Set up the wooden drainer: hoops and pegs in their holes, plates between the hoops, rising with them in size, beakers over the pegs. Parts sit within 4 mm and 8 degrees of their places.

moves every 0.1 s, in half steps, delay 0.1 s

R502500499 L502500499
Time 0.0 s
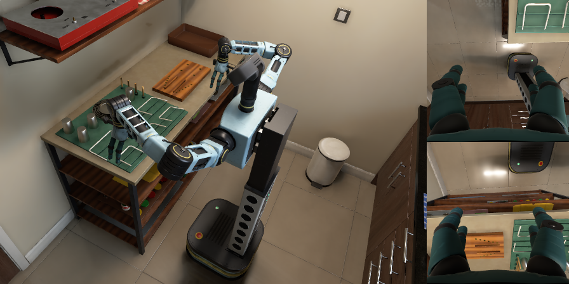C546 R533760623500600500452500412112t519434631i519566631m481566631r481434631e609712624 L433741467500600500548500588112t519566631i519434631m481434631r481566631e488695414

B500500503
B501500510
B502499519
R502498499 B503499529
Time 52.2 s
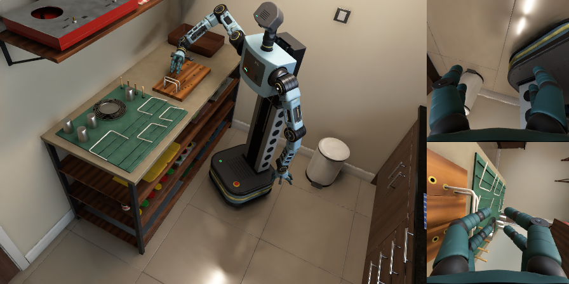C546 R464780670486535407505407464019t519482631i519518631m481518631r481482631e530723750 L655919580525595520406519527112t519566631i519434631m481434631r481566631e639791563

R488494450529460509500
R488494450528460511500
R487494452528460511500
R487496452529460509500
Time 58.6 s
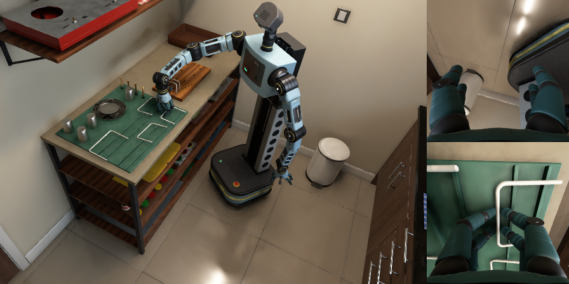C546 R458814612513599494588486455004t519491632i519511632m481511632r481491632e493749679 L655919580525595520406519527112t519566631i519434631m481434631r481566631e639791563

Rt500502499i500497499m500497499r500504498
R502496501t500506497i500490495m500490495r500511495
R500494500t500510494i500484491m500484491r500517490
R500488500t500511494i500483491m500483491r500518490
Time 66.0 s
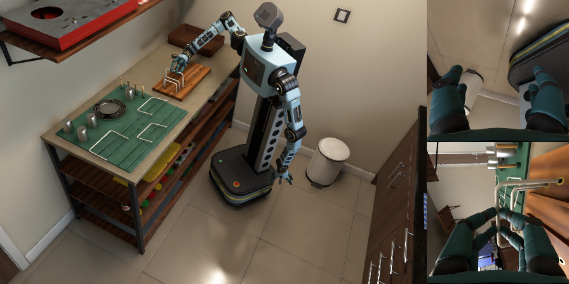C546 R464785678458520412513598516001t519492631i519509630m481509630r481493631e545733755 L655919580525595520406519527112t519566631i519434631m481434631r481566631e639791562

R502508496
R500508496
R500508496
R500506496
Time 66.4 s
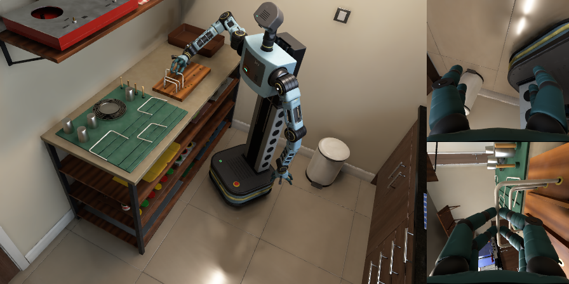C546 R464787677458520412513598516001t519492631i519509630m481509630r481493631e544733755 L655919580525595520406519527112t519566631i519434631m481434631r481566631e639791562

R500506496
hold
R500502496
R500502496
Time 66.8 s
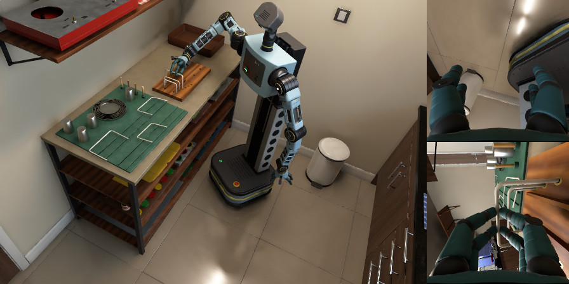C546 R464788677458520412513598516001t519492631i519509630m481509630r481493631e543734755 L655919580525595520406519527112t519566631i519434631m481434631r481566631e639791562

R500504496t500509496r500515493
R499504497501500498500
R500504500504500497500
R500504500
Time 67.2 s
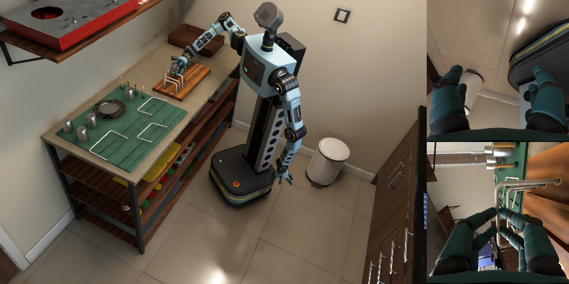C546 R464789677458521412514598516001t519492631i519509630m481509630r481493631e542734755 L655919580525595520406519527112t519566631i519434631m481434631r481566631e639791562

R500504500
R501504498
R501506498
R503508499501500503500
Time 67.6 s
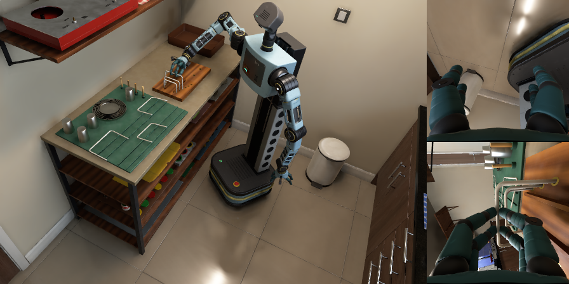C546 R464789676458522412515597517001t519492631i519509630m481509630r481493631e542734755 L655919580525595520406519527112t519566631i519434631m481434631r481566631e639791562

R504512500
R505512498501500503500
R505514498503500504500
R504514497503500504500
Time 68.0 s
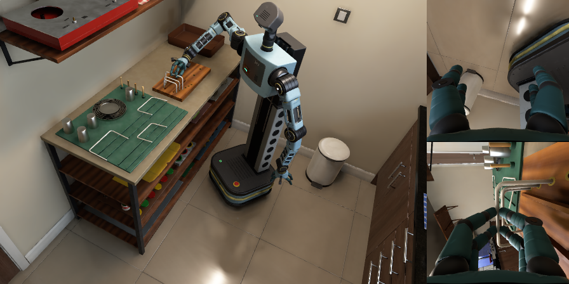C546 R464792676458522412513598518001t519492631i519509630m481509630r481493631e541734755 L655919580525595520406519527112t519566631i519434631m481434631r481566631e639791562

R504510497
R503506499501500503500
R503502499
hold
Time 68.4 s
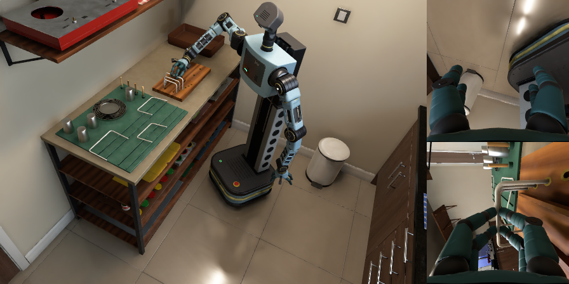C546 R464793676457522412511598519001t519492631i519509630m481509630r481493631e541735754 L655919580525595520406519527112t519566631i519434631m481434631r481566631e639791562

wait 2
Rt500505498i500492496m500491496r500508496
Rt500499500i500499500m500501500r500501500
Rt500498500i500502500m500502500r500498500
Rt500496500i500504500m500504500r500496500
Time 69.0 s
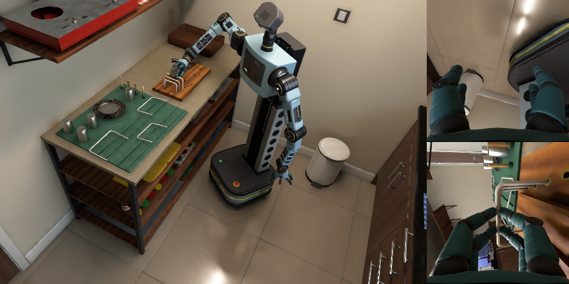C546 R464793676457522412511598519003t519491631i519510631m481511631r481492631e541735754 L655919580525595520406519527112t519566631i519434631m481434631r481566631e639791562

Rt500491500i500508500m500508500r500490500
Ri500508500m500508500
Rt500495500i500505500m500504500
Ri500501500
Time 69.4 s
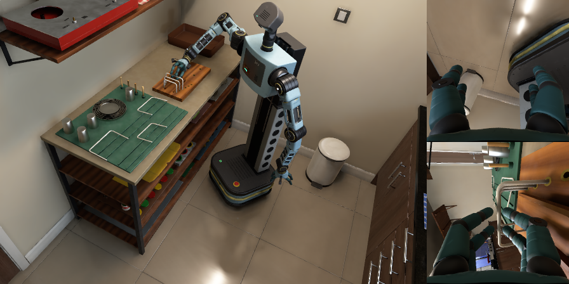C546 R464793676457522412511598519020t519482631i519518631m481519631r481483632e541735754 L655919580525595520406519527112t519566631i519434631m481434631r481566631e639791562

hold
hold
R506500507
R511500523
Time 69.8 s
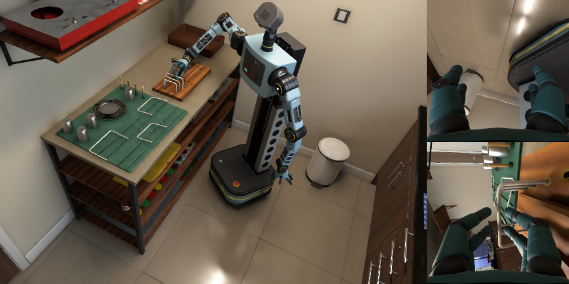C546 R464793676457522412511598519020t519482631i519518631m481519631r481482632e541735755 L655919580525595520406519527112t519566631i519434631m481434631r481566631e639791562

R518488537
R521468545
R522440543
R519414535
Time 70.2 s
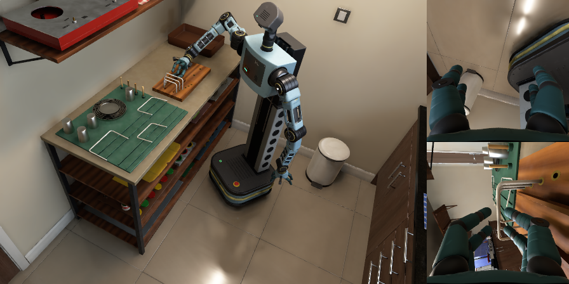C546 R467790682457522412511598519020t519482631i519518631m481519631r481482632e548732756 L655919580525595519406519527112t519566631i519434631m481434631r481566631e639791562

R513392524
R507380512
R505384504
R503404499
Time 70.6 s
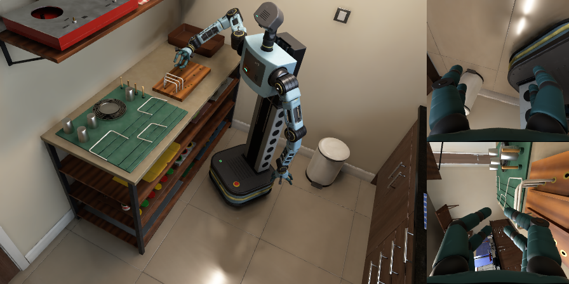C546 R469771687457522412512597519020t519482631i519518631m481519631r481481632e557724757 L655919580525595520406519527112t519566631i519434631m481434631r481566631e639791562

R501432498
hold
hold
R501494498
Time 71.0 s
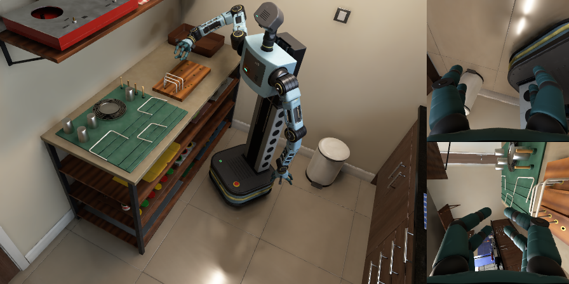C546 R469762686457522412511597519020t519482631i519518631m481519631r481481632e560721756 L655919580525595520406519527112t519566631i519434631m481434631r481566631e639791562

hold
R501498498
hold
hold
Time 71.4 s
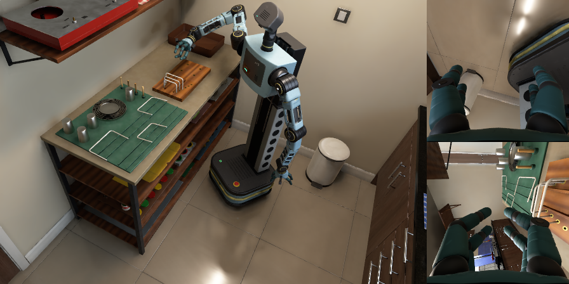C546 R469762686457522412511598519020t519482631i519518631m481519631r481481632e560721756 L655919580525595520406519527112t519566631i519434631m481434631r481566631e639791562

B501501500
B508506500
B519513501
B531521502
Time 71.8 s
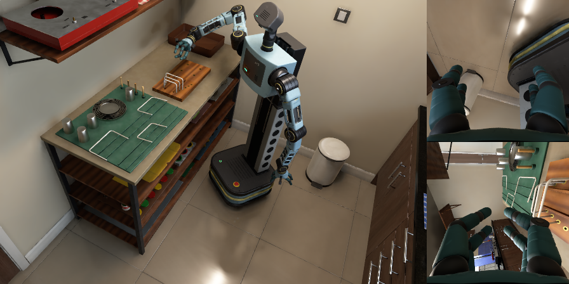C546 R468762684457521412511598518020t519482631i519518631m481519631r481481632e558721752 L653919576524595519405519526112t519566631i519434631m481434631r481566631e637791558

B540528502
B546532502
B549534502
B548534503
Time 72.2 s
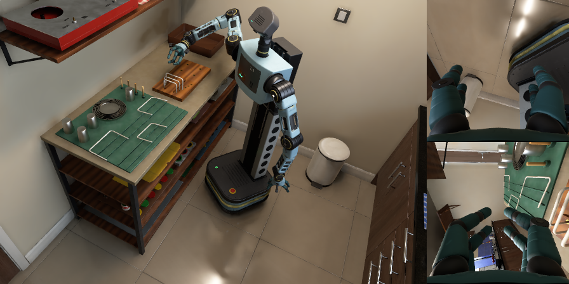C546 R456762660458522412511598519020t519482631i519518631m481519631r481481632e547721731 L643919555525595520405519526112t519566631i519434631m481434631r481566631e627791538

B544532503
B538527502
B529520501
B518512501
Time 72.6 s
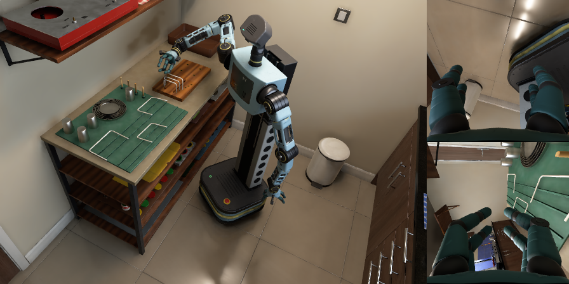C546 R448762641459522412511598519020t519482631i519518631m481519631r481481632e537721712 L635919538525595520405519525112t519566631i519434631m481434631r481566631e619791519

B507505500
hold
hold
hold
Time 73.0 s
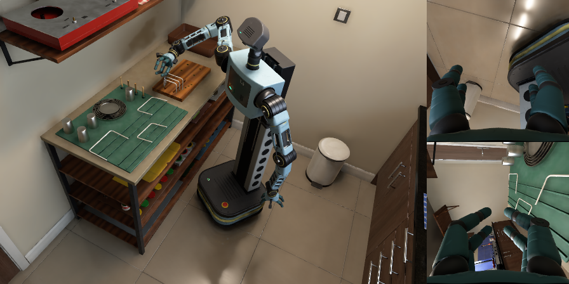C546 R447762639459522412511598519020t519482631i519518631m481519631r481481632e536721710 L633919535525595520405519525112t519566631i519434631m481434631r481566631e618791517

hold
hold
hold
hold
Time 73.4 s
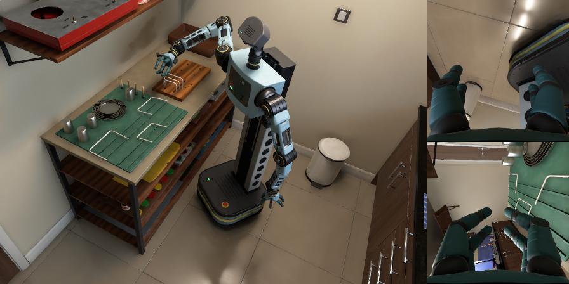C546 R446762639459522412511598519020t519482631i519518631m481519631r481481632e536721710 L633919535525595520405519525112t519566631i519434631m481434631r481566631e618791517

R501500498t500501500r500503499
R498502490499496493500t500502500i500498500m500497500r500504499
R493504481497492483500t500506498i500492497m500492497r500510496
R490508471496486471500t500502499i500498499m500498499r500503499
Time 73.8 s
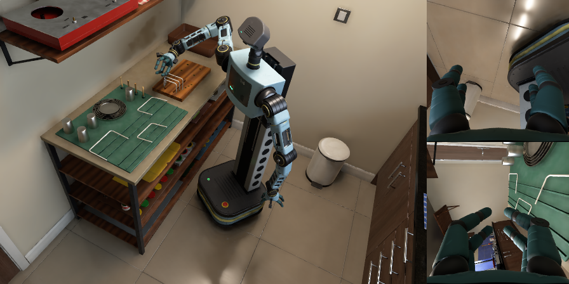C546 R446762638461522411514597518015t519485631i519516630m481516630r481486630e534721710 L633919535525595520405519525112t519566631i519434631m481434631r481566631e618791517

R487510463496484462500t500505499i500493498m500493498r500508498
R485510457498482459500t500499501i500501501m500500501r500499501
R485508457501482456500t500504499i500494498m500494498r500506498
R486506455504484455500t500498501i500503502m500503502r500495502
